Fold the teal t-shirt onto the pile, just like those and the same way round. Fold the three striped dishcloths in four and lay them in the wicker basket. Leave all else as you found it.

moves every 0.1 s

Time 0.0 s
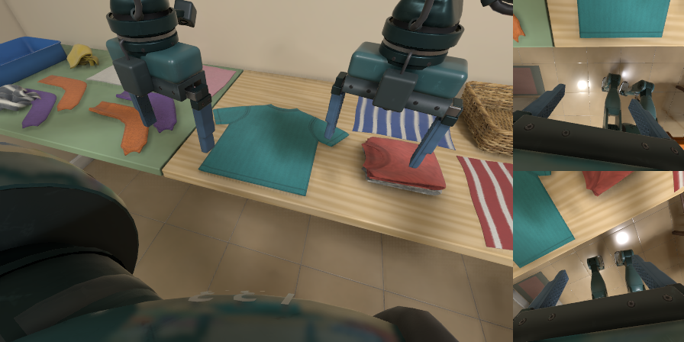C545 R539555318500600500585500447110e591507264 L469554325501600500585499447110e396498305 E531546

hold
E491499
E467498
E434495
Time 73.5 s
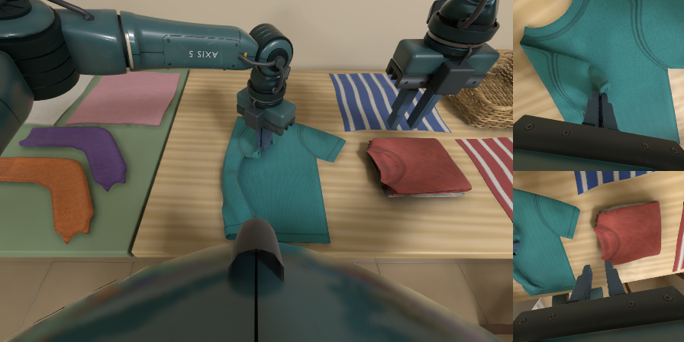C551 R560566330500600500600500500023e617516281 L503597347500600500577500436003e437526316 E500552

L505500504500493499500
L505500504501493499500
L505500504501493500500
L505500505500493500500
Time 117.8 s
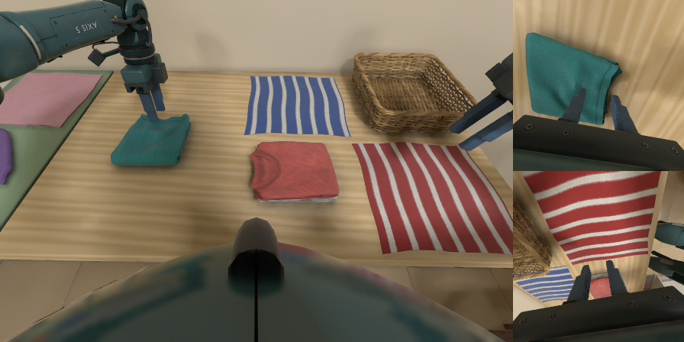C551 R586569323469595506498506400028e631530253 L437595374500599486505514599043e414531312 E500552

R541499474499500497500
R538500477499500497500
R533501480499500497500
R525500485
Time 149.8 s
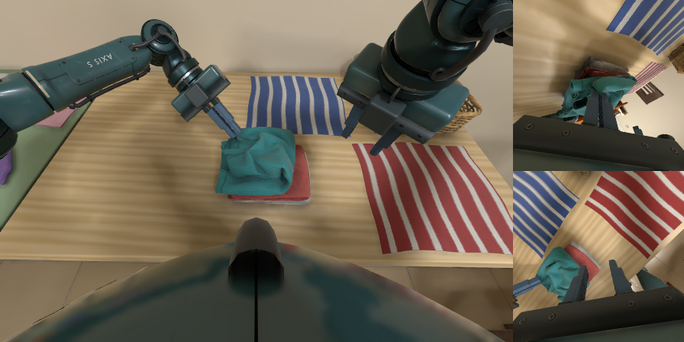C551 R535561316505596527578513439037e609518291 L489585346564568463577443529004e407547308 E500552

R459501504502488491500e454484534
R458502504502487491500
R459503504502487492500
R459503504502487492500 L500500500
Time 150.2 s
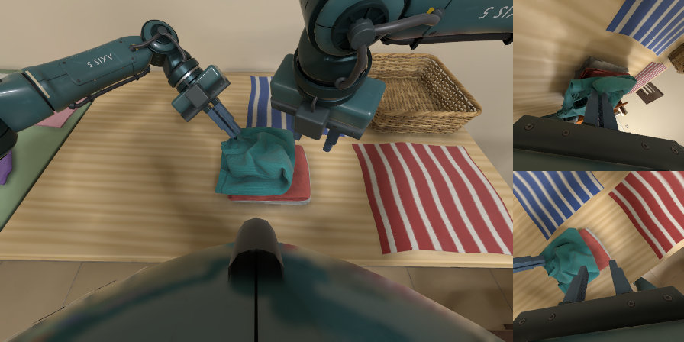C551 R518562318512594531589503455037e589512304 L489585346564568464577443529004e407547308 E500552

R459503505502488491503
R460504505502488491500e451490512
R462506506502487491500e453483505
R464506507503487492500e456484501
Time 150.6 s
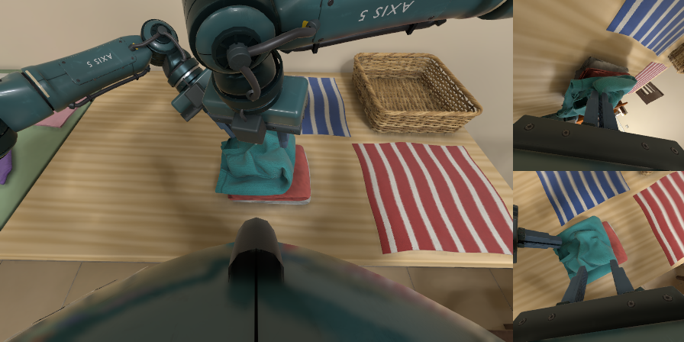C551 R501564320519591537595492471040e568508310 L489585346564568463577443529004e407547308 E500552

R466507507503488492500
R470510506502490493500
R475515506501492494500
R480520505501494495500
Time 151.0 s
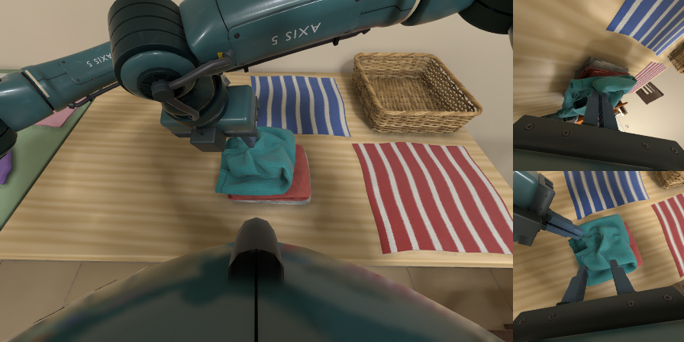C551 R489569323523588542597482484040e551507311 L489584346564568464577443529004e407547308 E500552

R484522504501496496500
R489519502501497498500
R493514502501498499500
R496507501
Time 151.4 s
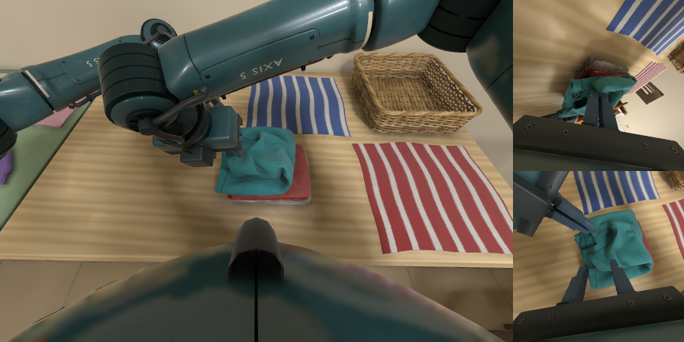C551 R485577324525587544597479488040e544511311 L489584346564568464577443529004e407547308 E500552

hold
hold
hold
R500503502500500499500
R500505504
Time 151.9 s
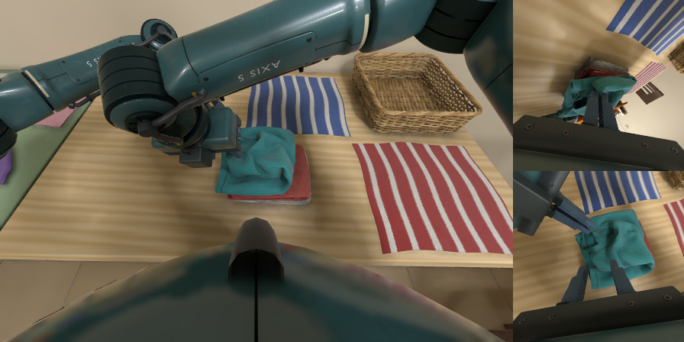C551 R484577324525587544597479488040e543511311 L489584346564568464577443529004e407547308 E500552

R501508506500500499500
R501510508500501498500
R501511508
R501511507
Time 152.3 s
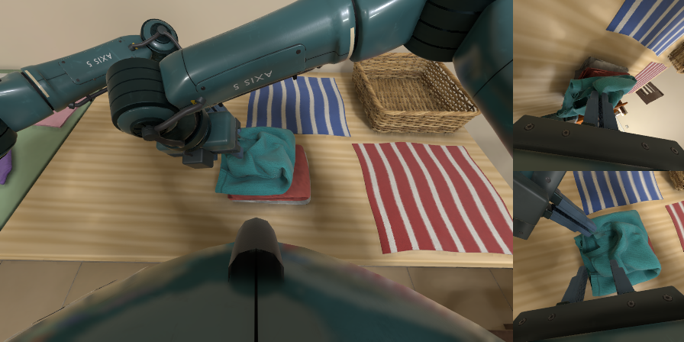C551 R485581327527586543596476487040e542514312 L489585346564568464577443529004e407547308 E500552

R502511506500500499500
R502512505
R501512505
R501512505
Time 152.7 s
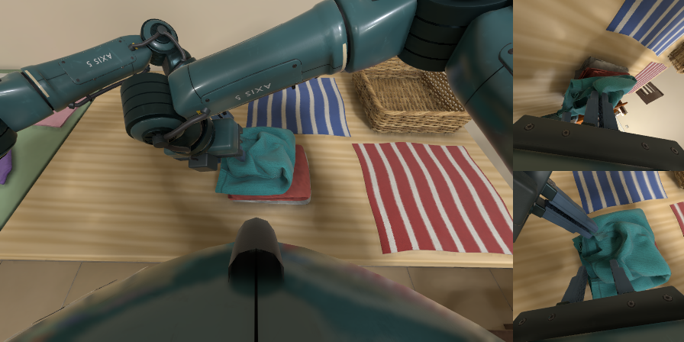C551 R485586330528586543596475487040e542516312 L489585346564568464577443529004e407547308 E500552

R501510504
R501508502
R501504501
hold
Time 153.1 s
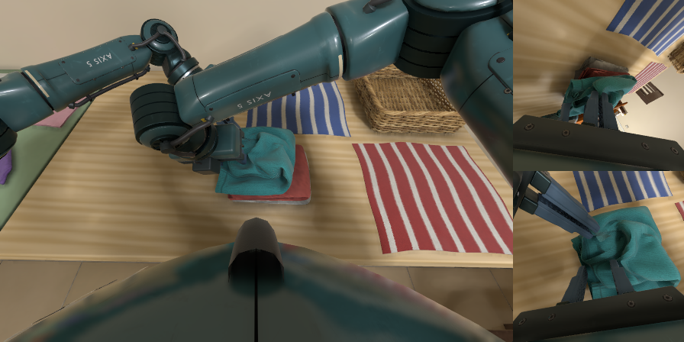C551 R486589331528586543596475487040e542518313 L489585346564568464577443529004e407547308 E500552

hold
hold
R500499501500501500490
R501499501501501500490
R501500500501501500490
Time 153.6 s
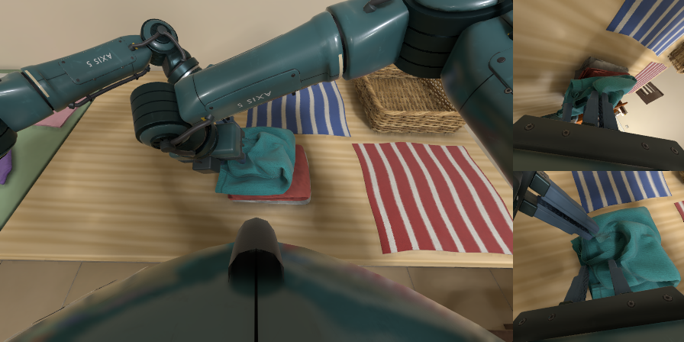C551 R486589331528586543596475486030e542518313 L489585346564568464577443529004e407547308 E500552

R502500500500500500490
R502500500500500500490
R503500500500500500490
R503500500
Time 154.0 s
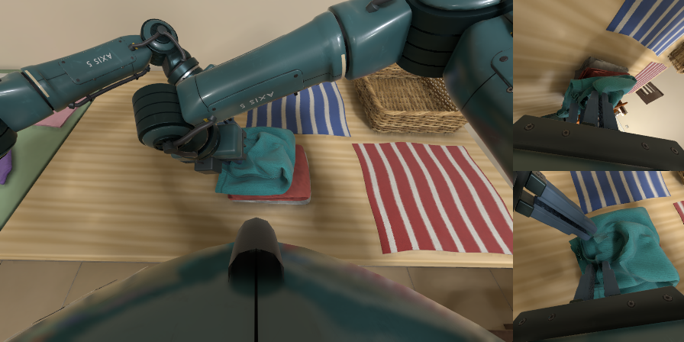C551 R487589331528585544596475486010e542518313 L489585346564568464577443529004e407547308 E500552

R502500500500500500495
R502500500500500500495
R502500500
hold
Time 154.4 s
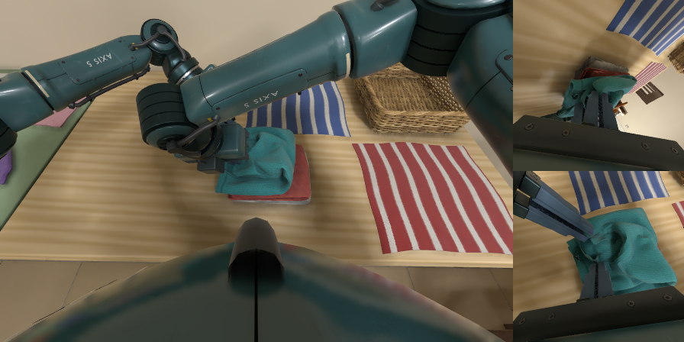C551 R488589331528585544596475486002e543518313 L489585346564568464577443529004e407547308 E500552

hold
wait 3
R500498500 L500499500
R500496499499500499500 L500498500
R500493498 L500496500501500500500e499494501
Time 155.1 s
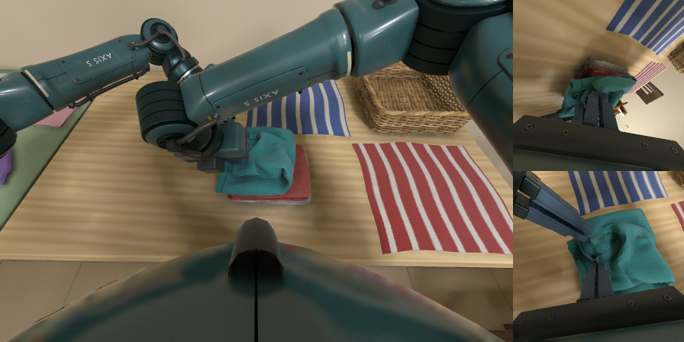C551 R488588331529585543596475486002e543517313 L489584346564568464577443529004e407547308 E500552

R500491498498500499500 L500495500
R500490497498501499500 L500494500501500500500
R500490497498501499500 L501495501501500500500
R500492496498501498500 L500496501502500500500
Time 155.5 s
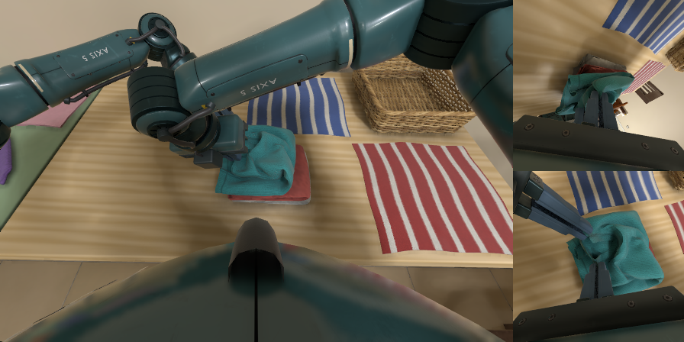C551 R488585330530586541595473486002e543515312 L489582346564568465577443528004e406545308 E500552

R500494496 L500497500
R500496495498500498500 L500497500501500500500
R500498494498501498500 L501497501501500500500
R500498493498501498500 L501498501502500500500
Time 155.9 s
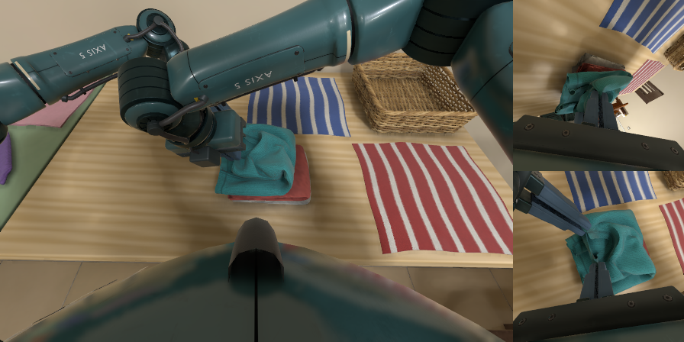C551 R488583328533586538594470486002e542515312 L490581346564569466577442527004e406544308 E500552

R500498492498501497500 L500498500502500500500
R500498491498501497500 L500498500502500500500
R499498491498501498500 L500498501502500500500
R500498490497501498500
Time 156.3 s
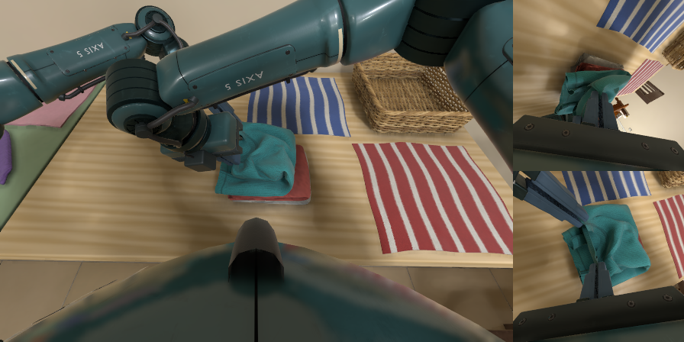C551 R488582324537586535593466485002e540514311 L490580346564570468577441525004e405543307 E500552

R500499489497501497500 L500499501502500500500
R499500488498501497500
R499500488498501498500 L500499501502499500500
R499500490498501499500
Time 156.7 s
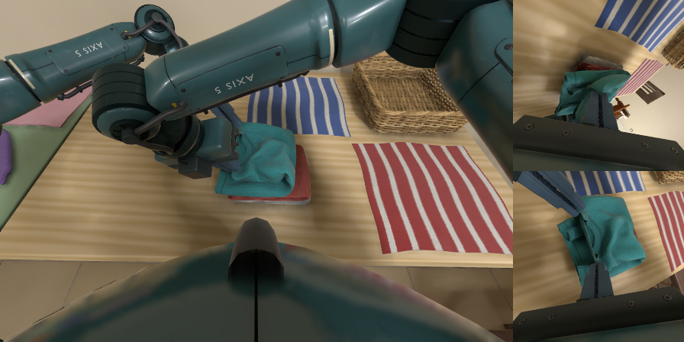C551 R488581320540586532591463485002e538514311 L490580346564571469577441523004e405543307 E500552

R500500493498501499500e496493497 L500500502
R500500495e496493497
hold
hold
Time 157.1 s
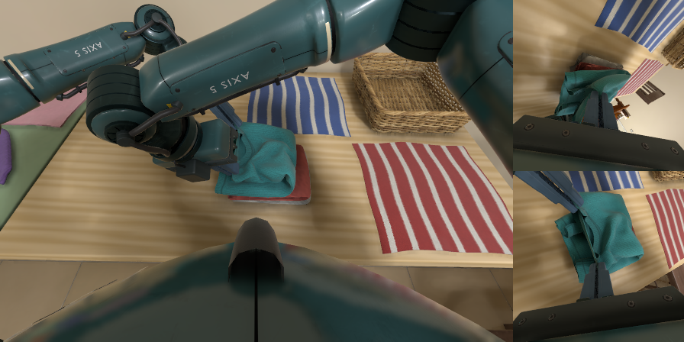C551 R488581318541586531591462485002e537513310 L490580346564571469577441523004e405543307 E500552

hold
R500498498 L500498503502499500500
R501496498 L500496502502500501500
R502493498498500499500 L501492501503500502500
R502491499498500498500e499490497 L502490500503499502500
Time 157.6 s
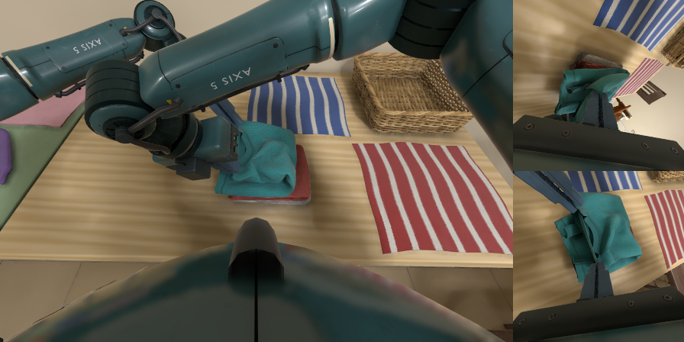C551 R488580318542586530591461485002e537512310 L490578345562572470578441522004e405542307 E500552

R503489499498501498500e499485495 L502489500503499502500
R503489499e500486495 L503490501503500503500
R504490499498501499500e503490497 L504490501503500503500
R505490499 L504490500502500502500
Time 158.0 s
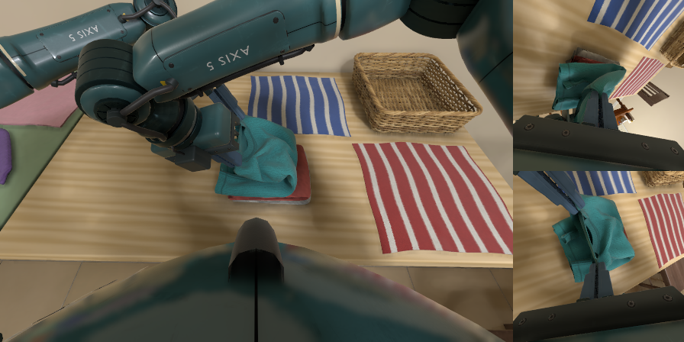C551 R490575318544585529590459485002e537506308 L492574345560575472580443519004e405539308 E500552

R505490499499501499500 L505489500502500502500
R505490499e503489496 L505490500502500502500
R505490499499500499500e503485494 L506490501502500503500
R506490499499500499500e503485494 L506490501
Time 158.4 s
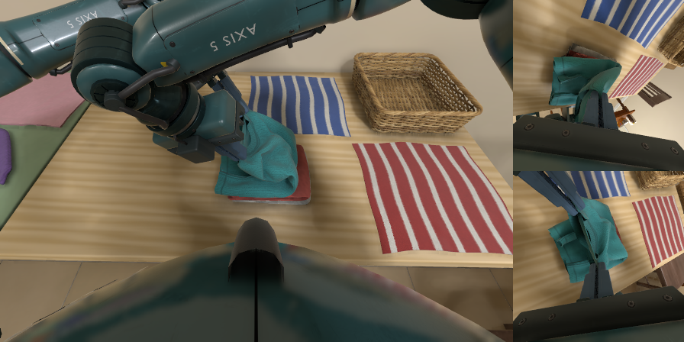C551 R492571318545585528589457485002e539502307 L494570344557577473582445518004e407535309 E500552

R507491499 L506490501501500502500
R507491499499501499500 L507491501501501502500
R507491498e506492497 L507491501502501503500
R508491499499501499500e505489495 L507491501
